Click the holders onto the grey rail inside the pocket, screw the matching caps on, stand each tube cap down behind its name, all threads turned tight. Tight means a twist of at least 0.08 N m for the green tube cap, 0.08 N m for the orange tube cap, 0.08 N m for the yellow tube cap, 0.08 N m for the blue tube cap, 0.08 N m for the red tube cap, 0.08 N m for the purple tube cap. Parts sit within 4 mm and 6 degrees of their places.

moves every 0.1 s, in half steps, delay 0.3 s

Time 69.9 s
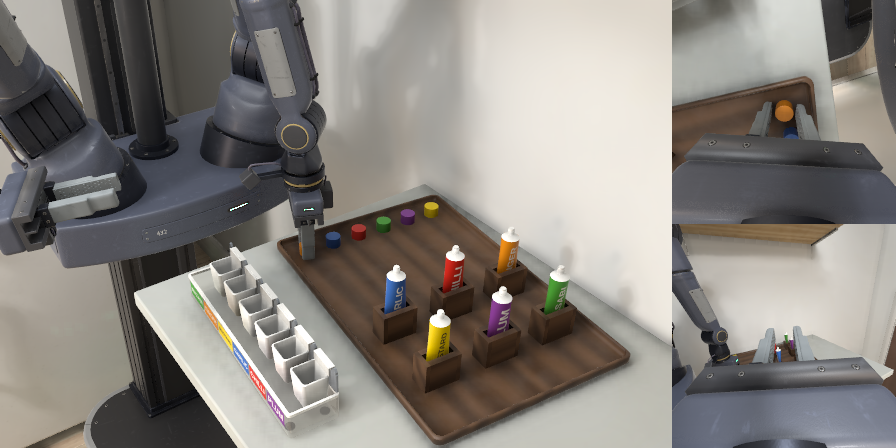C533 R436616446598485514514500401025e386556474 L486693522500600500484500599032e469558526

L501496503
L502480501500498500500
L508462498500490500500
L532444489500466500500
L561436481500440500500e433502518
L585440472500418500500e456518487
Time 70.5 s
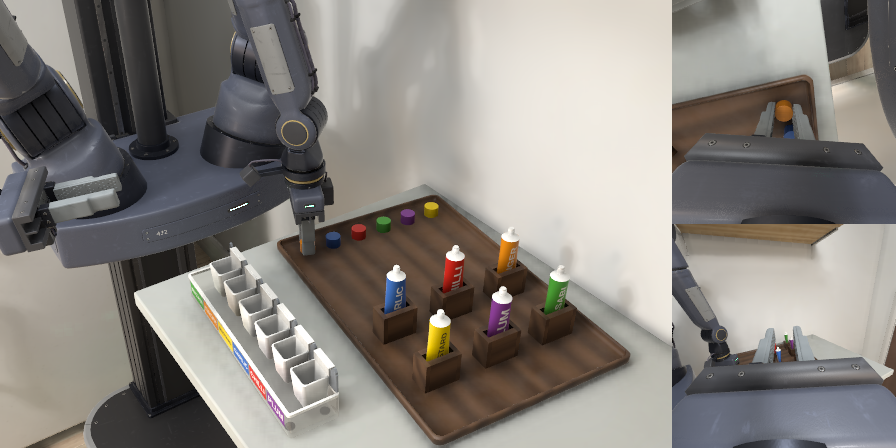C533 R436616446598485514514500401025e386556474 L486690522500600500483500598024e466557527

L600452467501402498500e484534457
L606460464501396498500e506544440
L608464465498396499500e518548436
L606462464498396499500e529550438
L606462464498394499500
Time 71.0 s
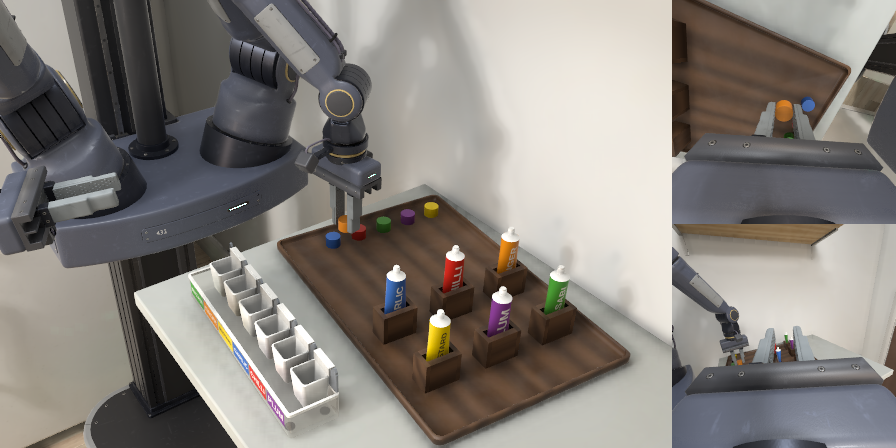C533 R436616446598485514514500401025e386556474 L505676515499600501425499566024e453559528

L602464466499396497500
L603464465499396497500
L603464465500396500500
L605462466498396499500e575554461
L602464466498398499500e577552470
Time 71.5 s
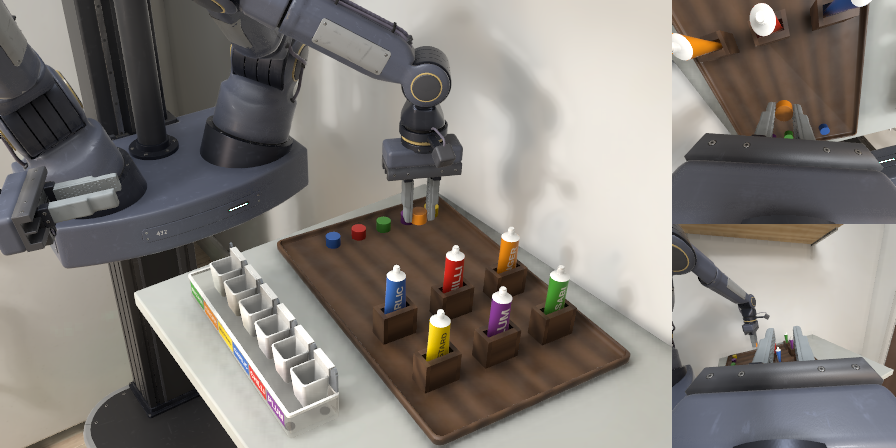C533 R436616446598485514514500401025e386556474 L533666505500600500403500477024e461572512

L594466468498404499500e579546482
L574474475498424499500
L546482486498452499500
L522490495498476499500
L507496500
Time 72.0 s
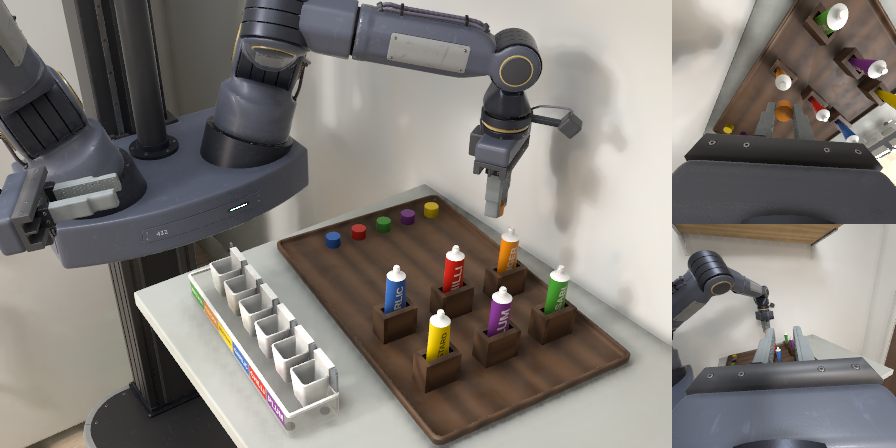C533 R436616446598485514514500401025e386556474 L560656495500600500459500409024e481585504

hold
hold
L499516502
L500532500
L502534501
L502526501
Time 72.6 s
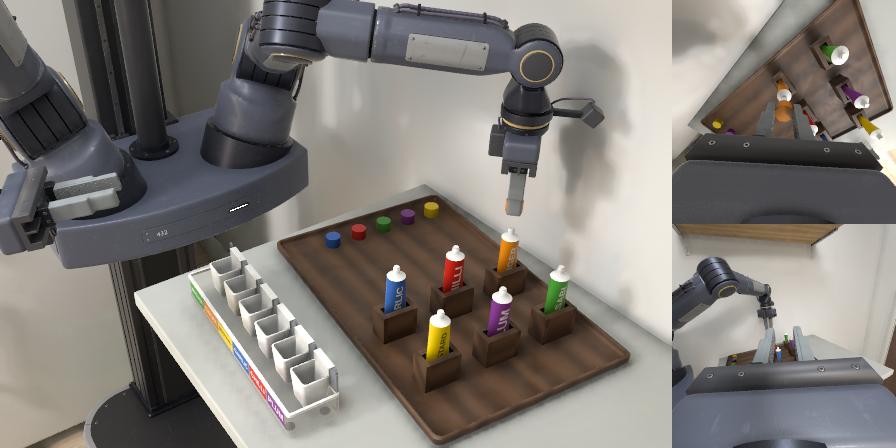C533 R436616446598485514514500401025e386556474 L564655494500600500473500404024e487588503

L499518502
L498514503
L501508503
L501504503500506500500
L499502502500534500500e503502499
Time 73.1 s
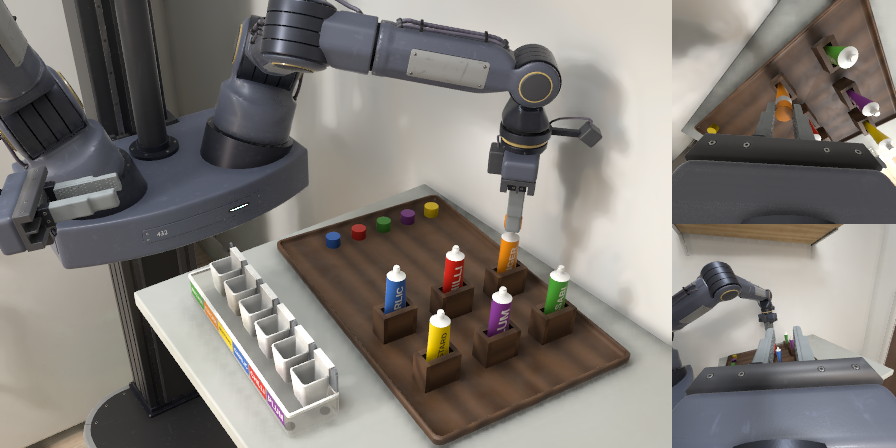C533 R436616446598485514514500401025e386556474 L564662493500600500473500404024e487590502

L499502502500566500500
L499502502500592500500
L498504503500610500500e509478512
L498504503500618500500
L499502502500616500500
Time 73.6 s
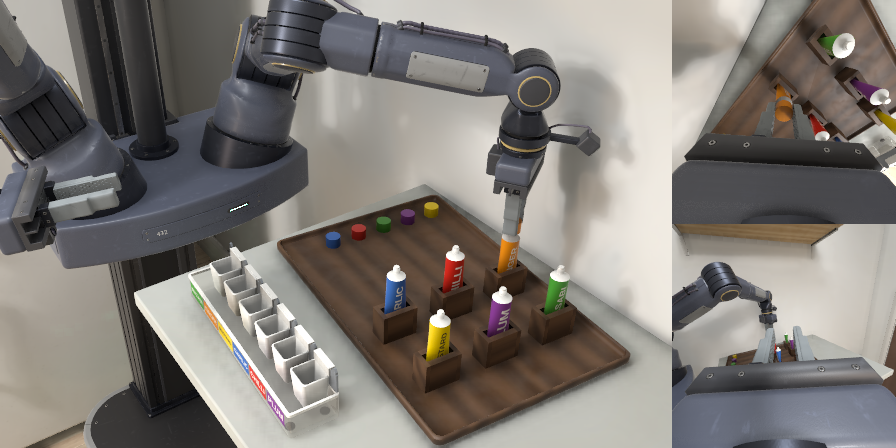C533 R436616446598485514514500401025e386556474 L564663493500600500451500413024e488590502

L499502502500614500500e513476517
L499504502500616500500
L498504503500616500500
L500504504500616500500e516478519
L500502504502616501500
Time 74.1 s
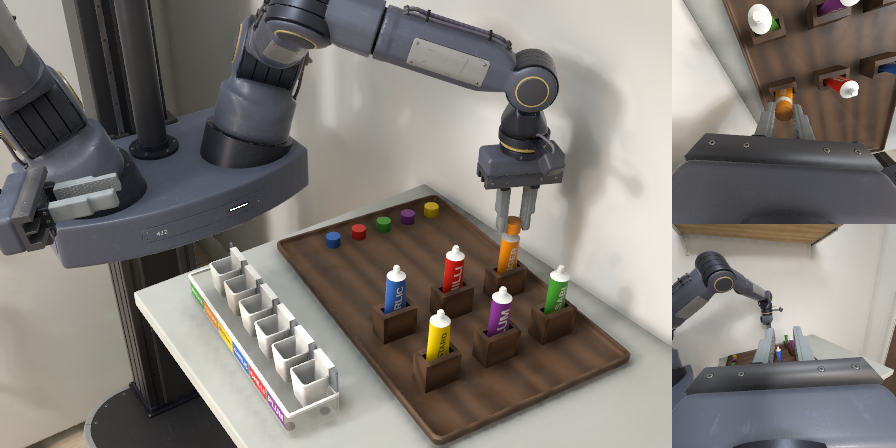C533 R436616446598485514514500401025e386556474 L564663493500600500400500497024e490582507

L499502502502616501500
L499504502500618500500
L500504504499618502500e521480527
L498504503499618502500
L499502502500616500500
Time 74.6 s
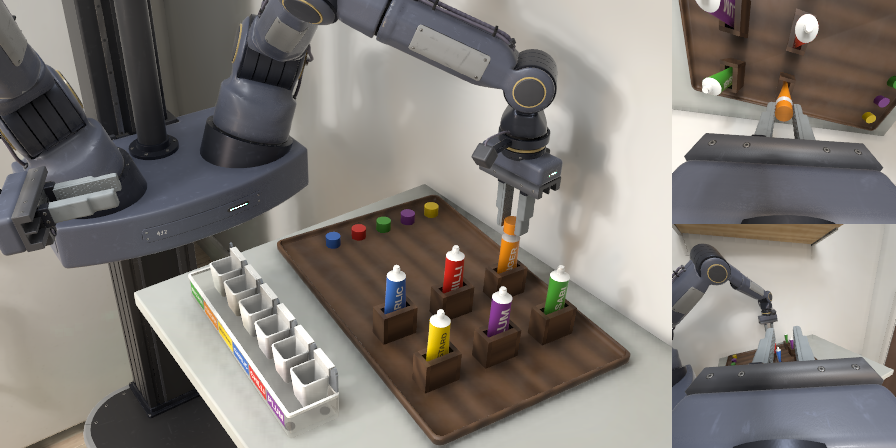C533 R436616446598485514514500401025e386556474 L564663493500600500448500586024e494575513

L498502503500618500500
L500502504500616500500e522486525
L501502503500618500500
L499502502500616500500
L499504502500618500500
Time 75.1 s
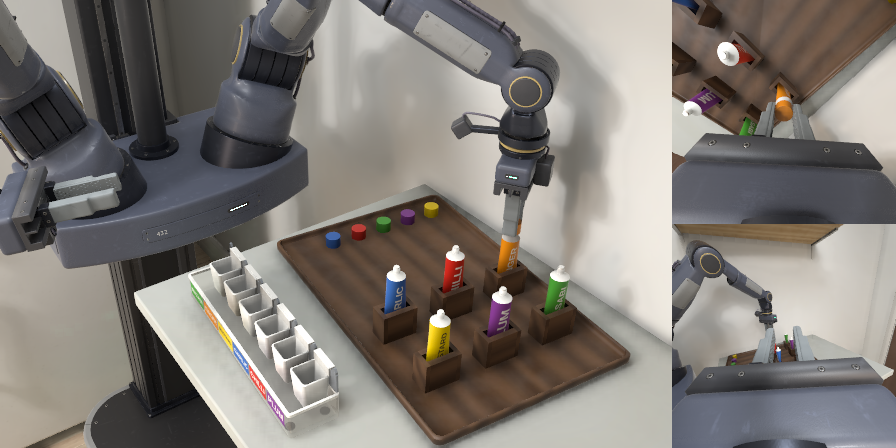C533 R436616446598485514514500401025e386556474 L564663494500600500549500587024e500569521

L501504503500616500500e525492525
L501502503500604500500
L499502502500584500500
L499502502500552500500
hold
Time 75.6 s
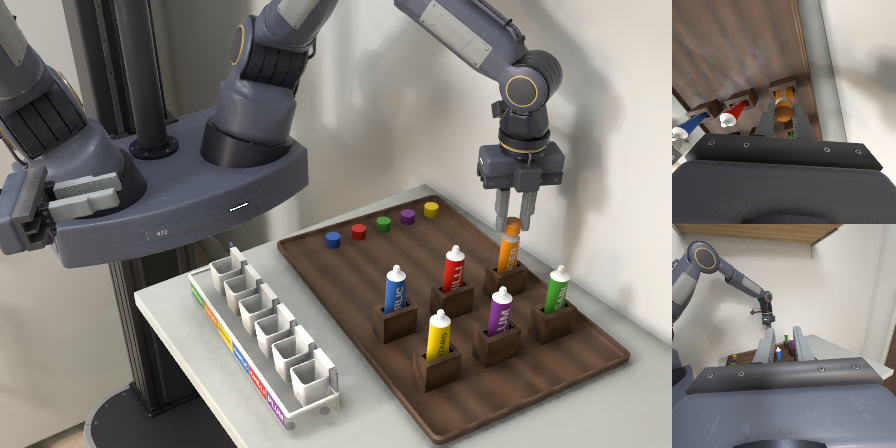C533 R436616446598485514514500401025e386556474 L564664494500600500600500498024e506566529

hold
hold
L499502502500500500510
L499502502500500500508
hold
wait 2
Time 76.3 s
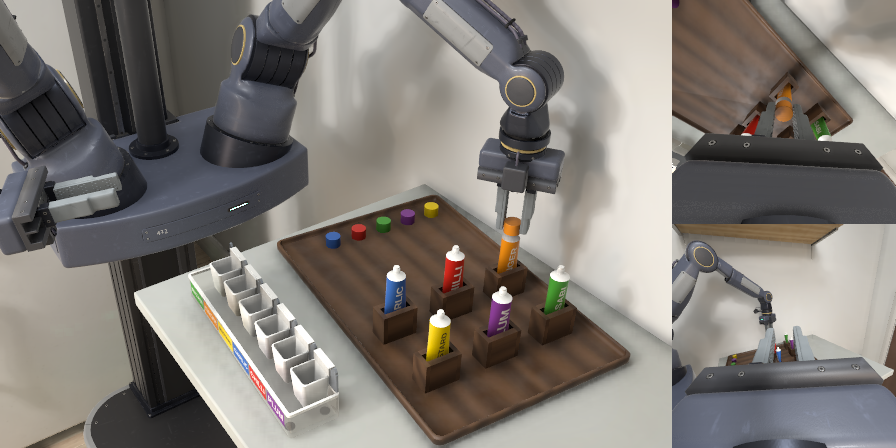C533 R436616446598485514514500401025e386555474 L564664494500600500591500459024e509565532

hold
L498498503500482500500
L499498502500450500500
L499498502500418500500
L499498502500396500500e475512468
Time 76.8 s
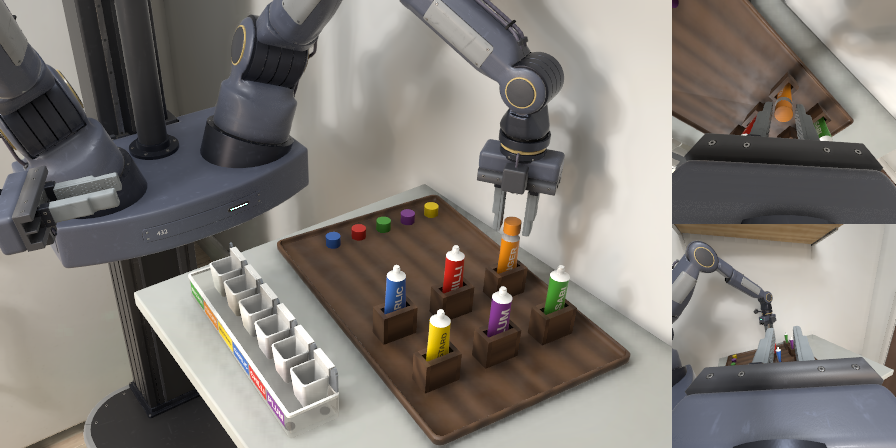C533 R436616446598485514514500401025e386555474 L564664494500600500592500460032e508565531

L499498502500390500500
L499500502501384498500
L501498503501386498500
L499498502500384500500e476520467
L499498502500384500500
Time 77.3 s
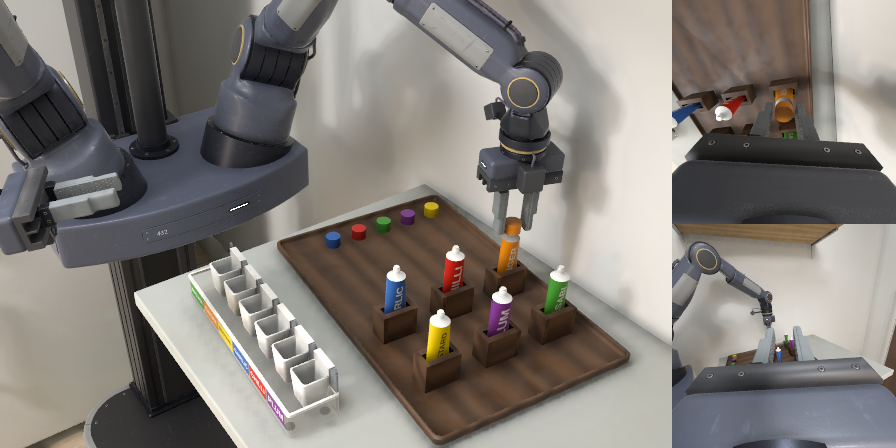C533 R436616446598485514514500401025e386556474 L564664494500600500595500533032e504567526

L499500502500384500500
L501500503498386499500e479524469
L499498502498384499500
L499498502500386500500
L499498502500384500500
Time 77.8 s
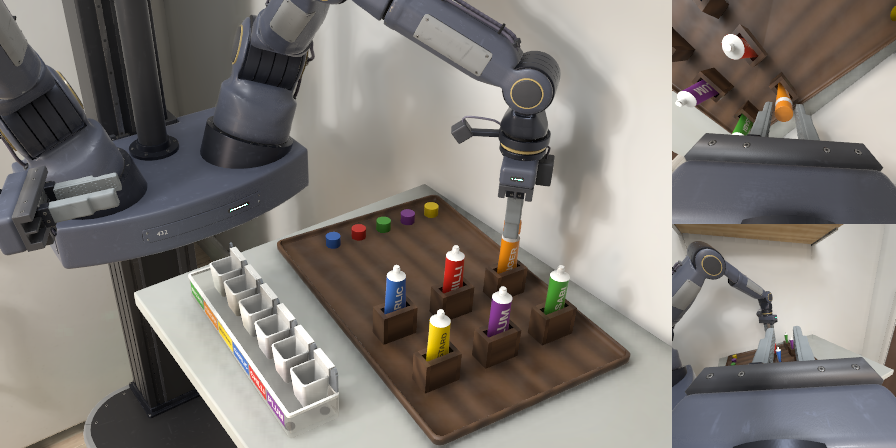C533 R436616446598485514514500401025e386556474 L564664494500600501519500598032e498571518

L501500503500382500500e483532471
L501500503500386500500
L499500502500386500500
L499498502500386500500e487530476
L499498502500382500500
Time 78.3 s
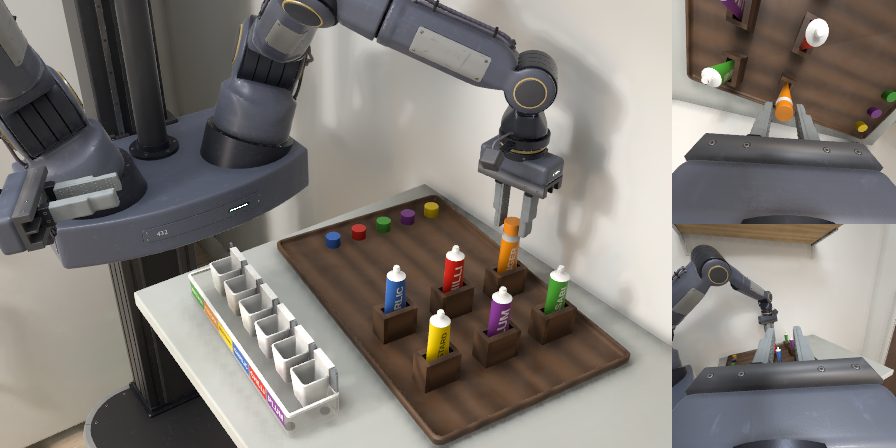C533 R436616446598485514514500401025e386556474 L564664494500600500423500564032e492578511

L499498502500386500500
L501500503498386499500e490530482
L501500503500386500500
L501498503500390500500
L499498502500404500500
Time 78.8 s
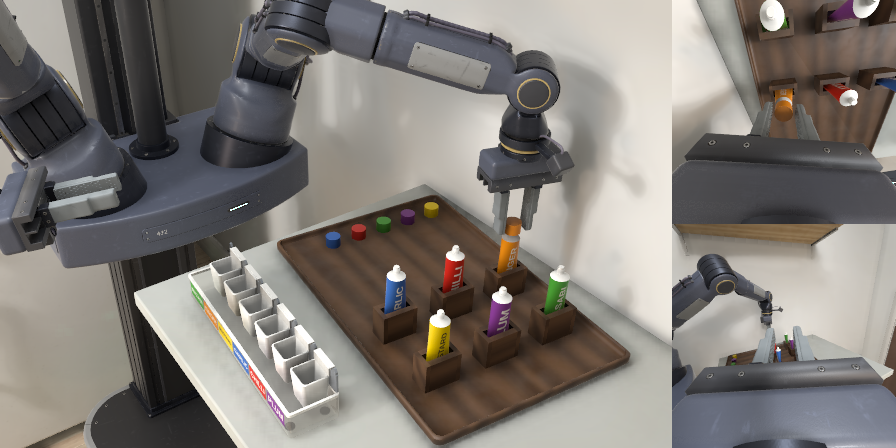C533 R436616446598485514514500401025e386555474 L564664493500600500407500464032e489585505

L499498502500432500500e495520490
L499500502500466500500
hold
hold
hold
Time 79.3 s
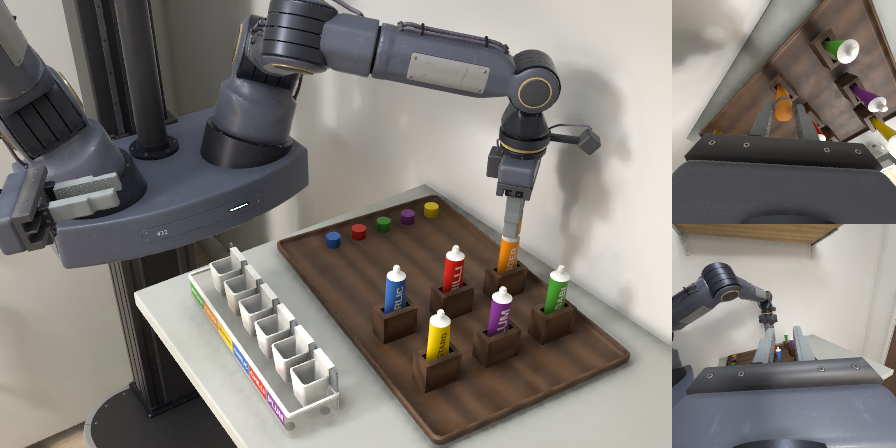C533 R436616446598485514514500401025e386556474 L564664493500600500470500405032e487591502

L501498503500500500489
hold
hold
L499500502
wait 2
L499500502500520500500
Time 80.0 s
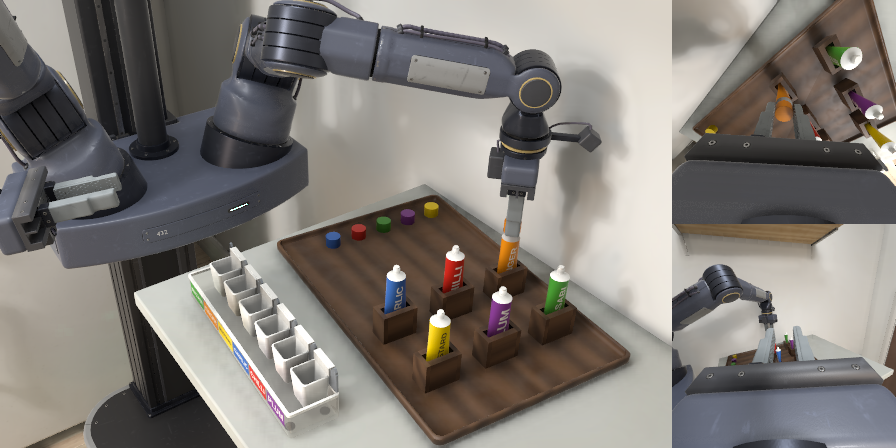C533 R436616446598485514514500401025e386556474 L564664493500600500474500404025e487592501

L499500502500552500500
L499500502500584500500
L499500502500604500500e507480511
L501500503500614500500
L501500503500618500500e511476516
L501500503499616502500
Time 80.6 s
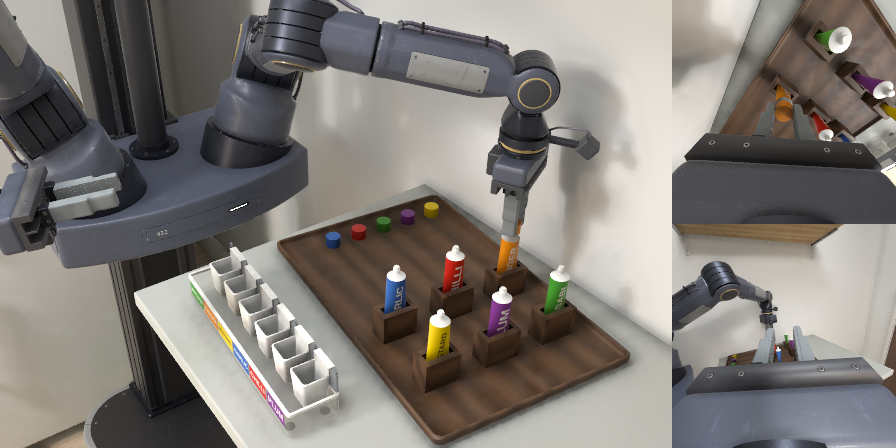C533 R436616446598485514514500401025e386556474 L564664493500600500442500418025e488589503

L501500503500616500500e513476517
L501500503500620500500
L499500502500618500500
L499500502500616500500e515476521
L501500503500618500500
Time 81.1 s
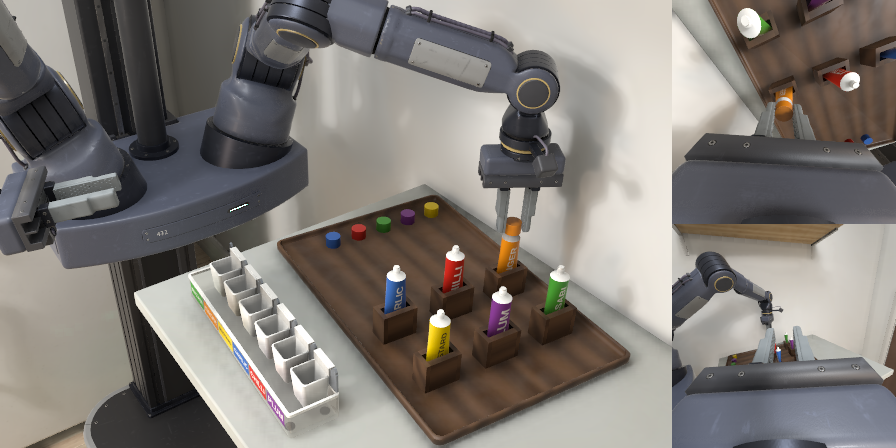C533 R436616446598485514514500401025e386556474 L564664493500600500402500522025e491580509

L501500503499618502500e519478523
L501500503499616502500
L499500502500618500500
L499500502500616500500e518480528
L499500502500618500500
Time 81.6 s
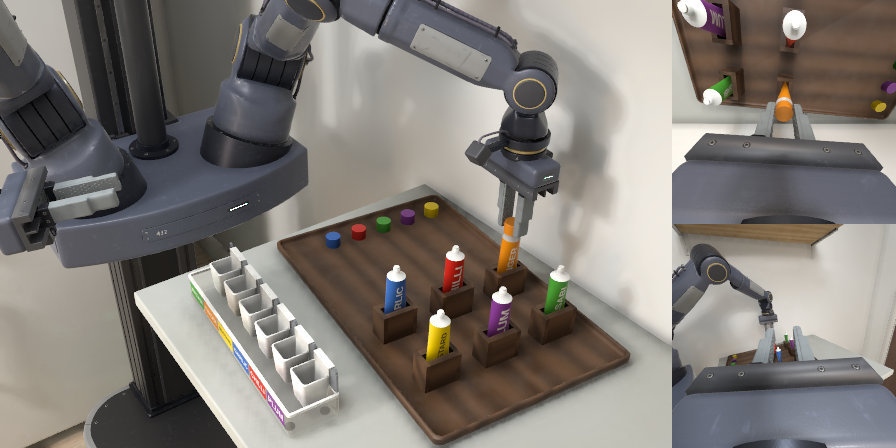C533 R436616446598485514514500401025e386555474 L564664493500600500462500593025e495575514

L501500503500618500500
L501500503499614502500e523486528
L501500503499618502500
L499500502500616500500
L499500502498620499500
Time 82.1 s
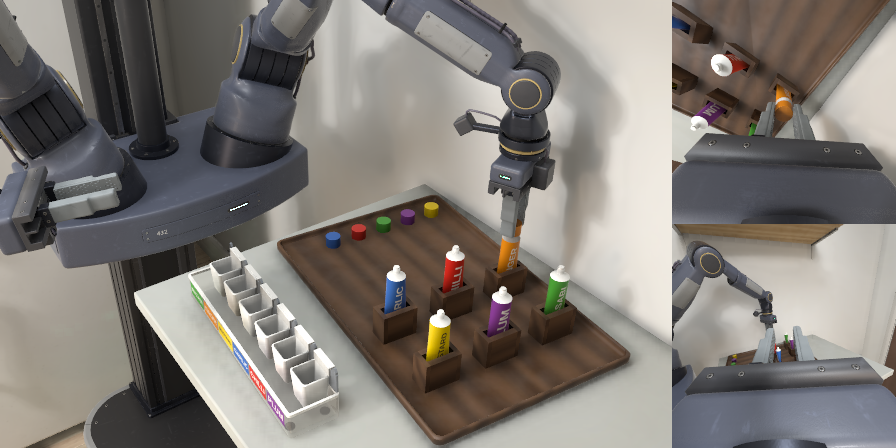C533 R436616446598485514514500401025e386556474 L564664493500600501564499577025e500569522

L499500502498608499500e520492524
L499500502500598500500
L499500502500568500500
L499500502500532500500
hold
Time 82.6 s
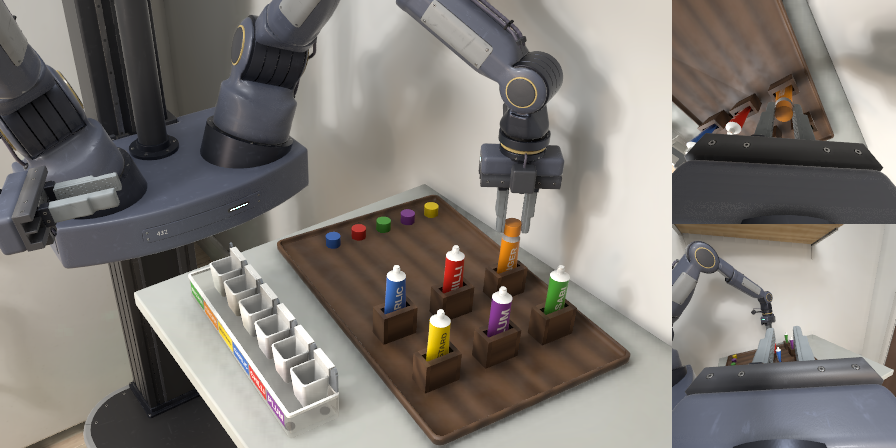C533 R436616446598485514514500401025e386556474 L564664494500600500598500481025e507565530

hold
hold
L499500502500500500510
L499500502500500500507
hold
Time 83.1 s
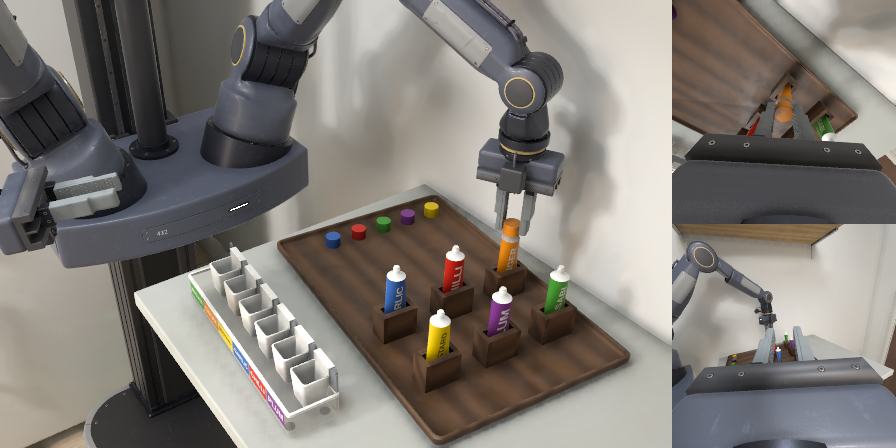C533 R436616446598485514514500401025e386556474 L564664493500600500588500452025e509565532

hold
hold
hold
L501498503498482499500
L501498503498448499500
L499498502500418500500
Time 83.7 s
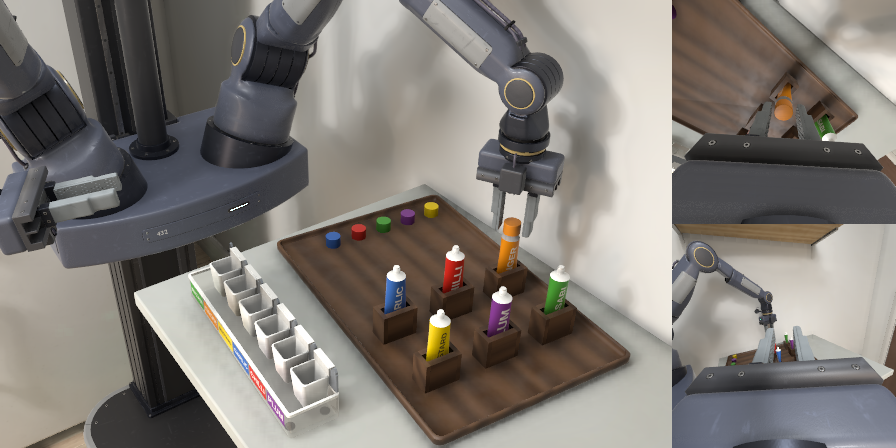C533 R436616446598485514514500401025e386556474 L564664493500600501588500452035e509565532

L497500501500396500500e476512467
L499500502500384500500
L499498502500384500500
L500498500500382500500e477518465
L499498502500382500500
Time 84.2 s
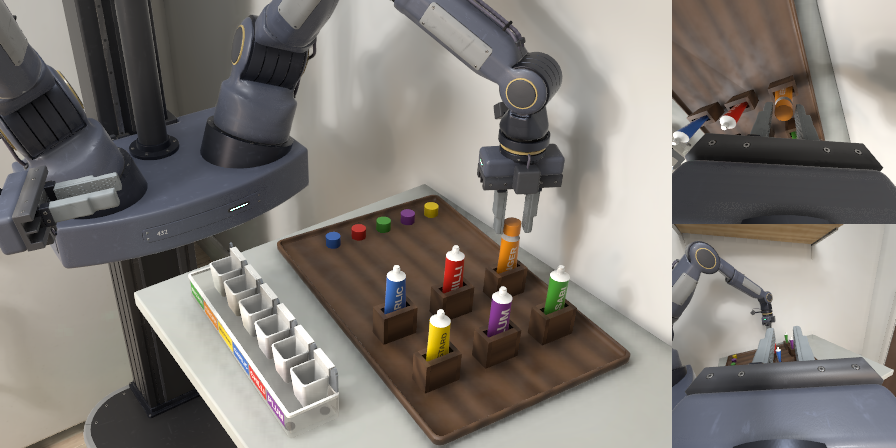C533 R436616446598485514514500401025e386556474 L564664493500600500599500515032e505566528

L499498502500384500500
L499500502498380499500e478524468
L499500502498384499500
L499498502500384500500
L501498503500384500500e482528468
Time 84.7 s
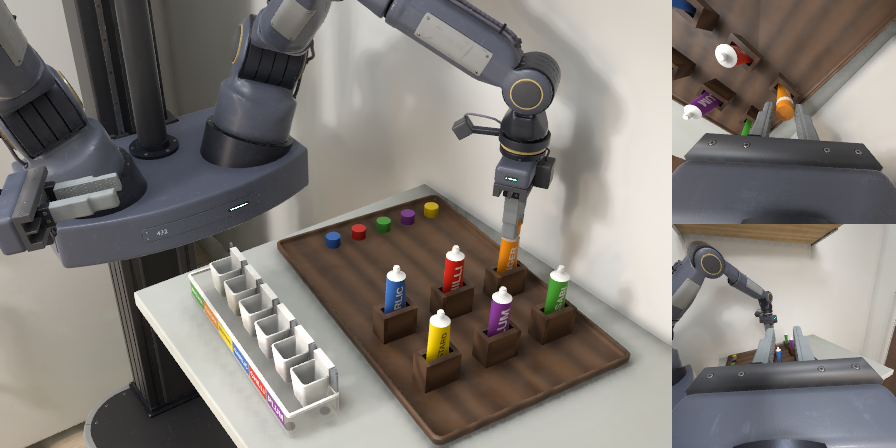C533 R436616446598485514514500401025e386555474 L564664493500600500533500594032e499570520

L501500503500384500500
L499500502500384500500
L499498502500382500500e485532475
L499498502500384500500
L499500502500384500500
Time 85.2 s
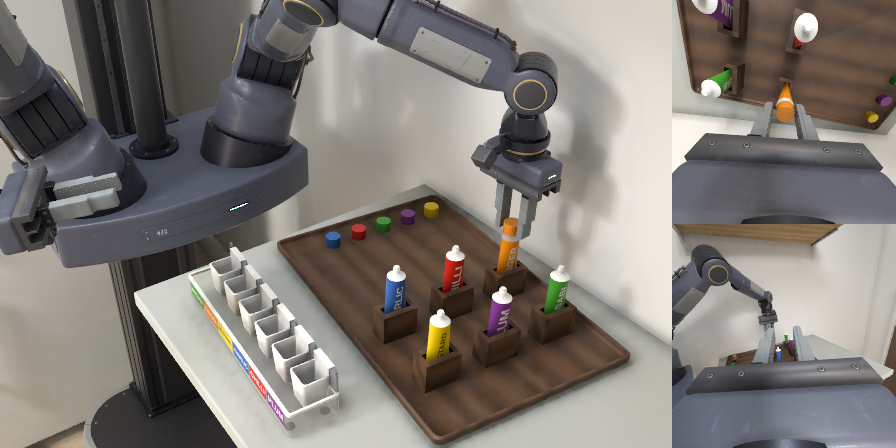C533 R436616446598485514514500401025e386555474 L564664493500600500433500574032e493576512

L501500503498380499500e489532477
L501500503498382499500
L499498502500384500500
L498498503500384500500e493530481
L499500502500388500500
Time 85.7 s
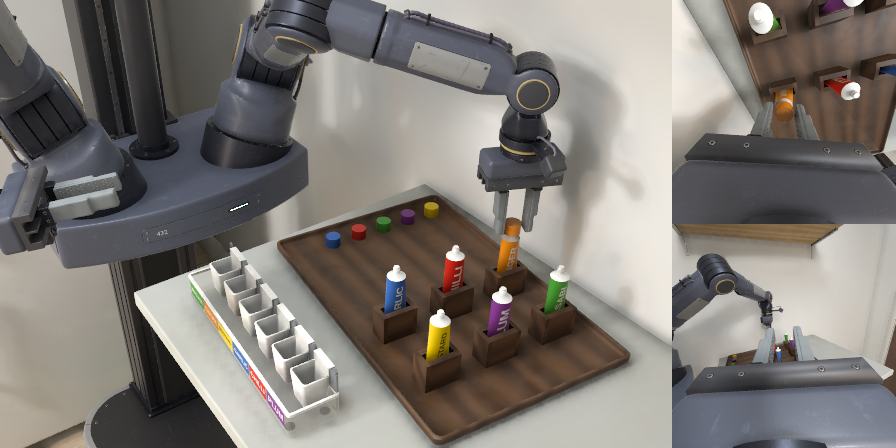C533 R436616446598485514514500401025e386556474 L564664493500600500403500475032e490584506

L499500502500404500500
L501500503500430500500
L500498504500466500500
hold
hold
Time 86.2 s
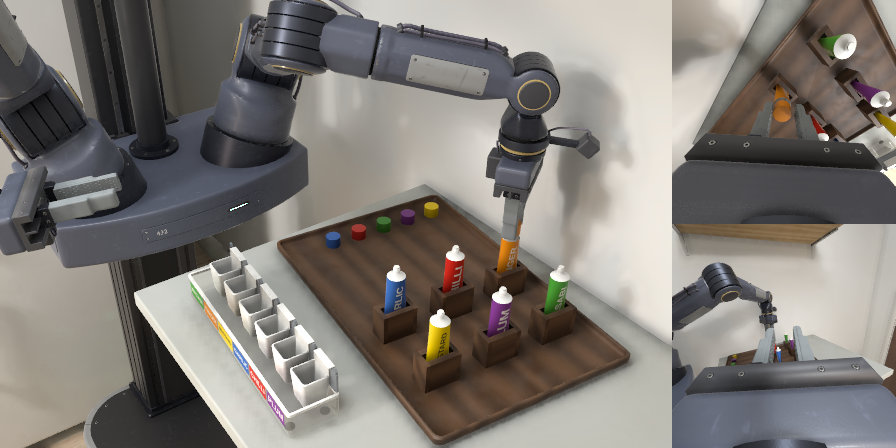C533 R436616446598485514514500401025e386555474 L564664493500600500470500405032e487591501

hold
L499500502500502500490
hold
L499498502500500500500
hold
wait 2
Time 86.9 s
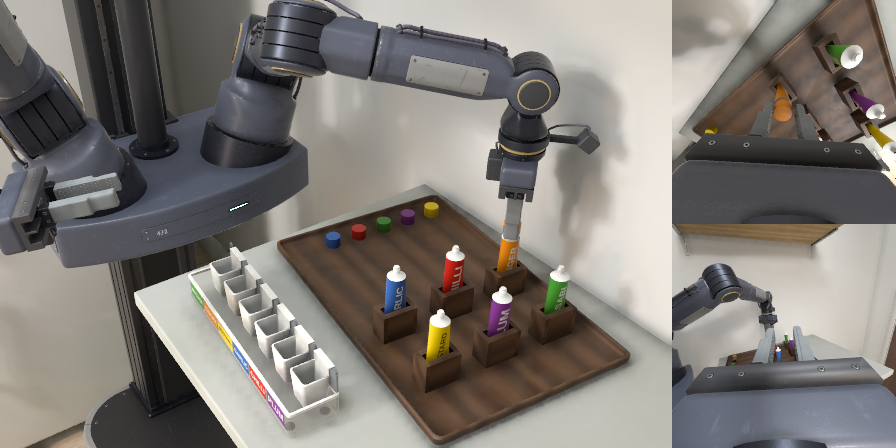C533 R436616446598485514514500401025e386555474 L564664493500600500473500404032e487591501

L501500503
hold
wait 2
L499500502500518500500e501506498
L499500502500552500500
L499500502500584500500
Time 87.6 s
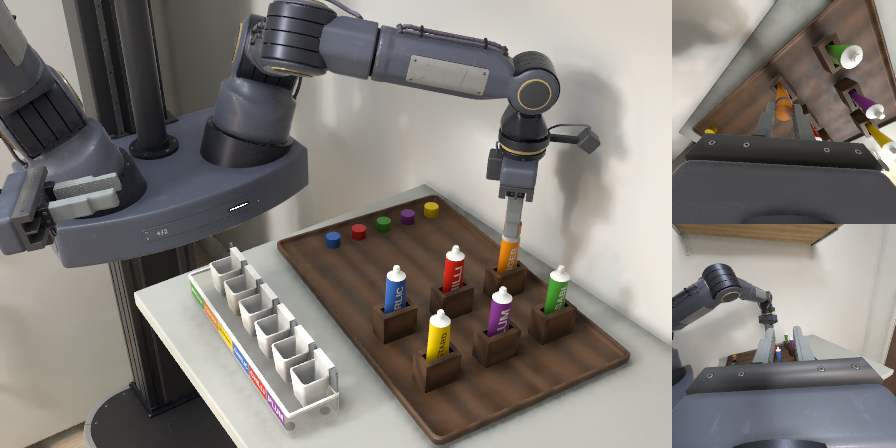C533 R436616446598485514514500401025e386555474 L564664493500600500473500404025e487591501

L501500503500604500500e507478511
L501500503500614500500
L501500503500618500500e509476515
L499500502498618499500
L498500503498616499500
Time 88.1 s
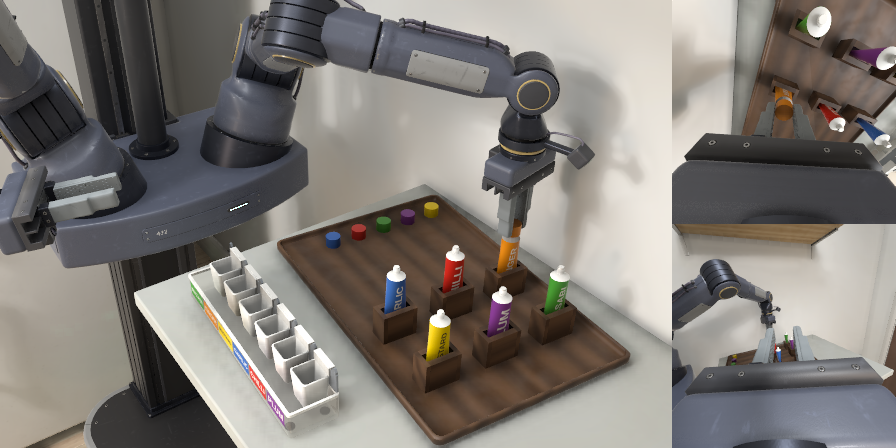C533 R436616446598485514514500401025e386555474 L564664493500600500420500439025e488588503

L498500503500616500500e512476519
L501500503500616500500
L501500503500618500500
L501500503500618500500e519476523
L501500503500616500500
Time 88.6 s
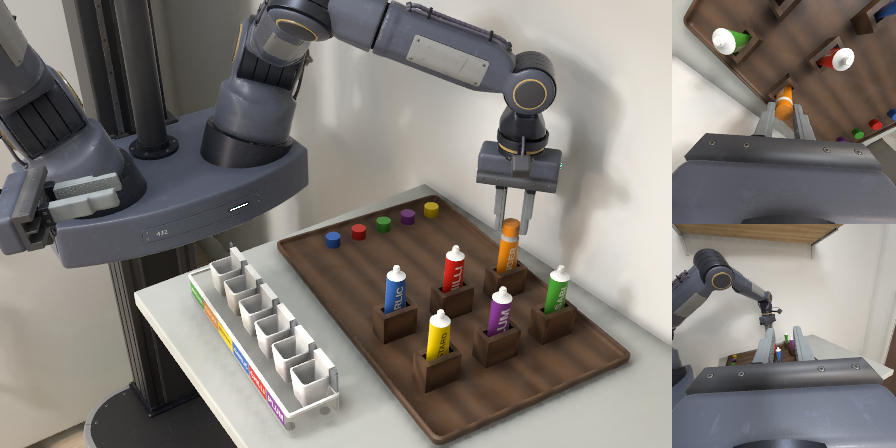C533 R436616446598485514514500401025e386556474 L564664494500600500409500541025e491580508

L501500503500618500500
L501500503500620500500e522480525
L499500502500618500500
L500500500500616500500
L500500500500616500500
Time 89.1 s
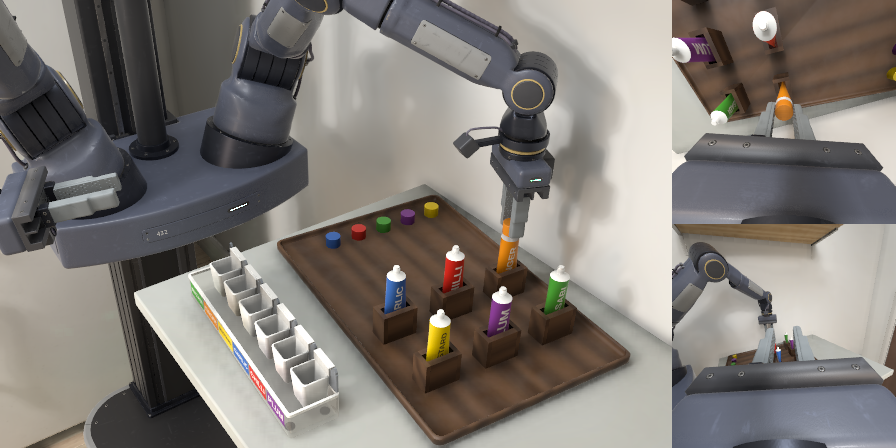C533 R436616446598485514514500401025e386556474 L564664494500600500495500600025e496573515

L499500502500618500500e524488526
L499500502500618500500
L499500502500618500500
L499500502500618500500
L501500503500612500500e525494525
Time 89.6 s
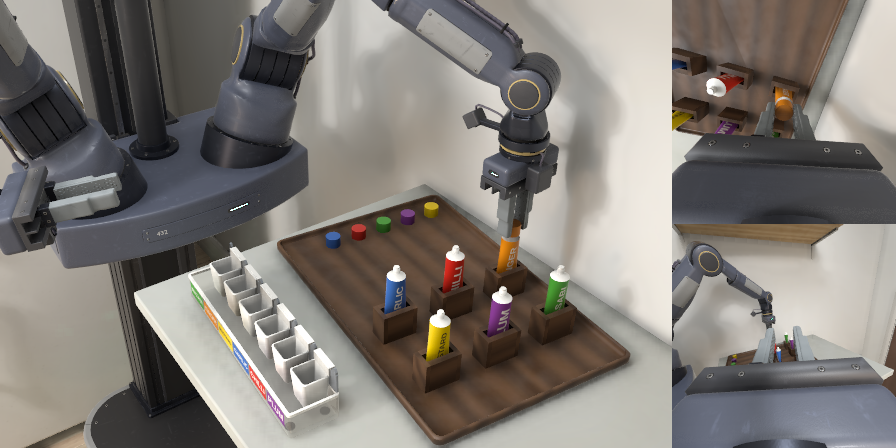C533 R436616446598485514514500401025e386556474 L564664494500600500585500552025e502568523

L501500503500598500500
L500500500500568500500
L500500500500532500500
hold
hold
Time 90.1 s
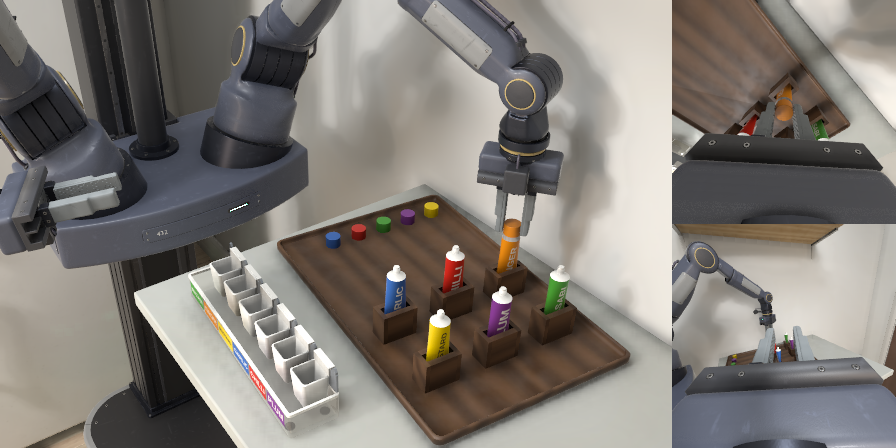C533 R436616446598485514514500401025e386556474 L564665494500600500591500459025e508565531

L499500502498500499510
L501500503498500499507
hold
hold
L499498502500494500500
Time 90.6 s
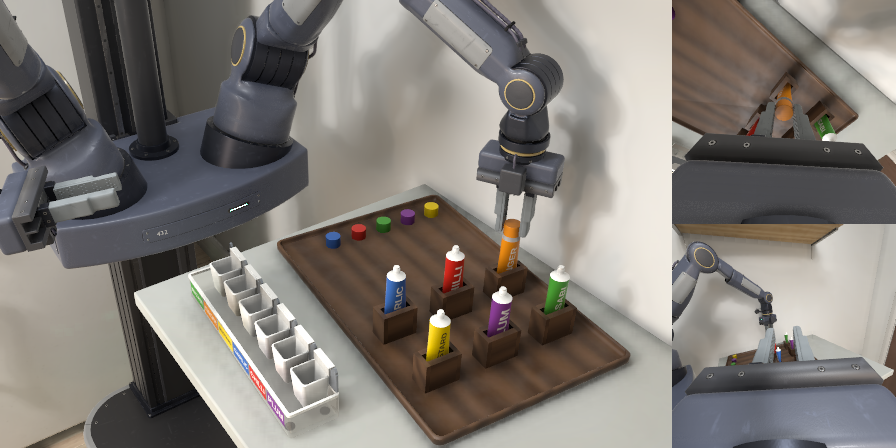C533 R436616446598485514514500401025e386556474 L564665493500600500587500451026e509565532

L499498502500464500500
L499498502500432500500e484506476
L497498501500406500500
L497498501500392500500
L499500502500384500500e476516467
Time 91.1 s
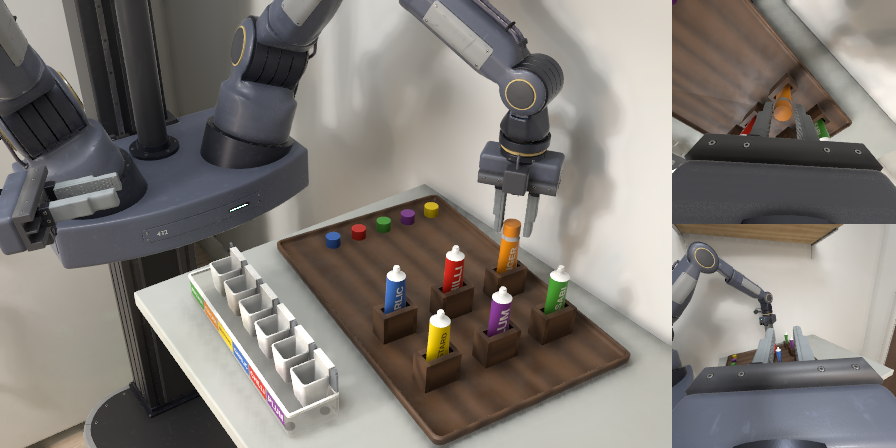C533 R436616446598485514514500401025e386556474 L564665494500600500595500468032e508565531

L501498503500382500500
L499498502500382500500
L499498502500382500500e476520467
L501500503500382500500
L499500502500384500500
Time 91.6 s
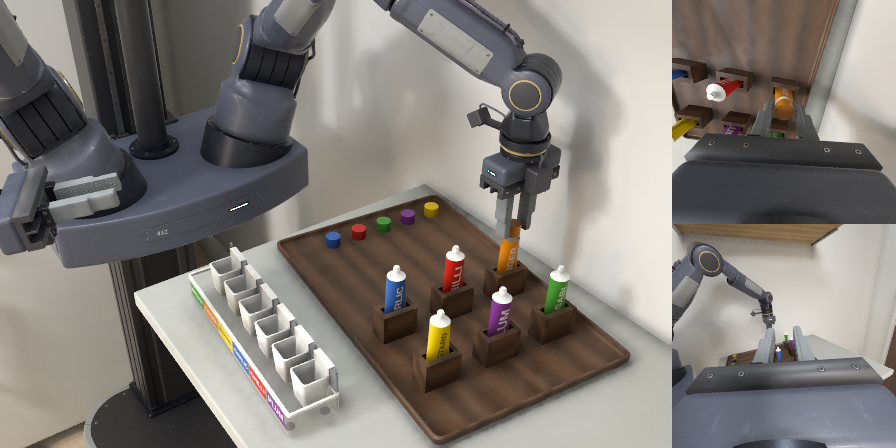C533 R436616446598485514514500401025e386556474 L564665493500600500578500563032e502568523

L499500502498384499500e478524470
L498498503498382499500
L501498503500384500500
L501498503500384500500e484530472
L499500502500382500500
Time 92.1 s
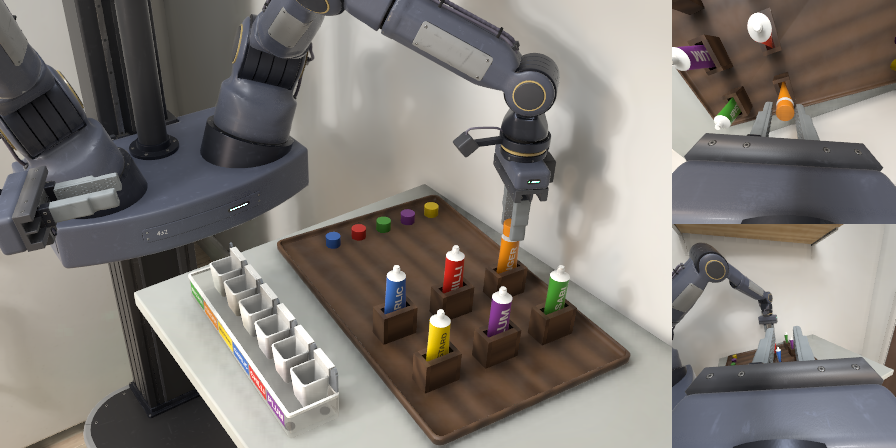C533 R436616446598485514514500401025e386555474 L564665493500600500480500598032e496574515

L498500503500382500500
L501500503500384500500e487532476
L501500503500384500500
L499500502500384500500
L499498502500382500500e489532479
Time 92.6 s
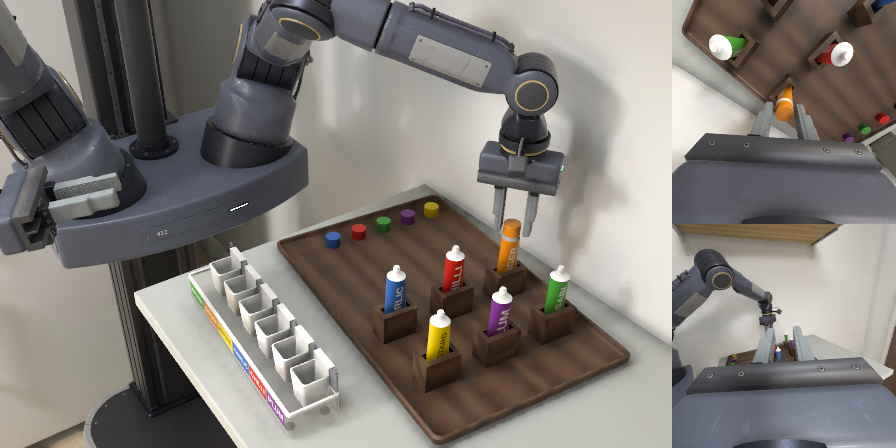C533 R436616446598485514514500401025e386556474 L564665494500600500404500529032e491580509

L499498502500380500500
L499498502500386500500
L501500503500396500500e494526487
L500500504500414500500
L501500503500448500500
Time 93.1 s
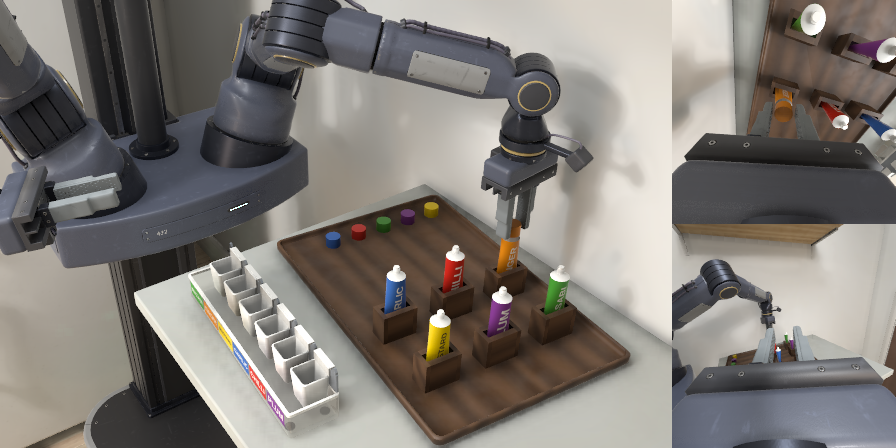C533 R436616446598485514514500401025e386555474 L564665493500600500429500430032e488588503

hold
hold
hold
L499498502500500500490
hold
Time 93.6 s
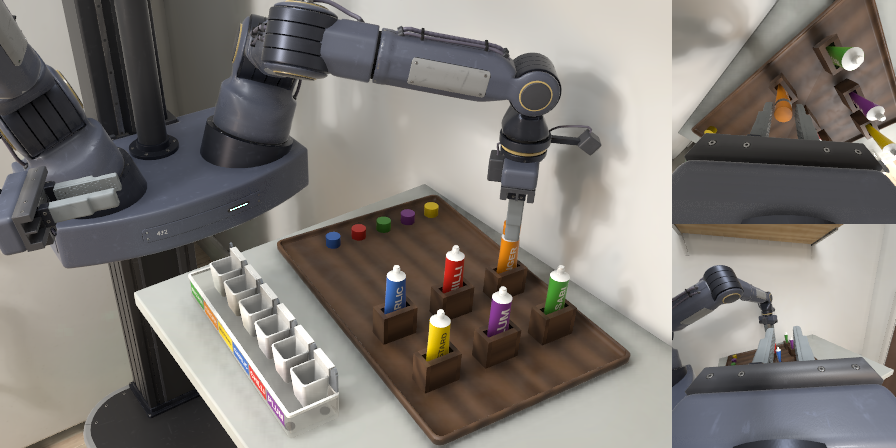C533 R436616446598485514514500401025e386555474 L564665493500600500473500404032e488592501

hold
hold
L499500502500520500500
L499500502500552500500e502494504
L499500502500582500500
L498500503500602500500e505480510
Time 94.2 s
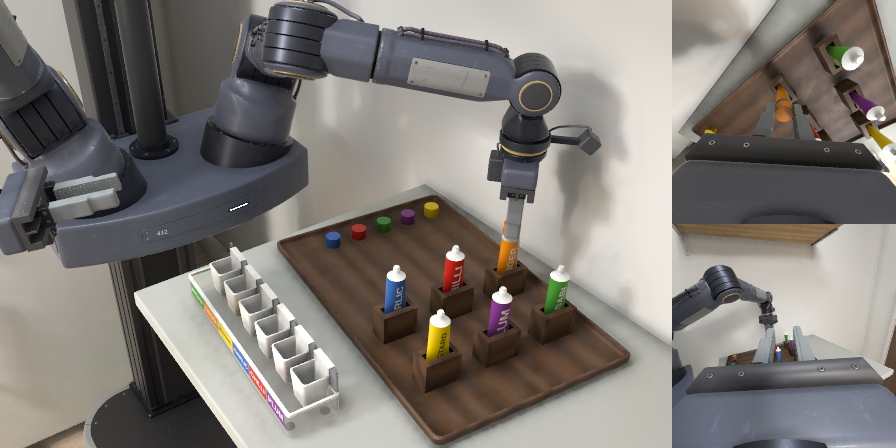C533 R436616446598485514514500401025e386555474 L564665493500600500472500404024e488592501

L500500504500616500500
L501500503500616500500e509476515
L501500503500616500500
L499500502500618500500
L498500503500616500500e512476519
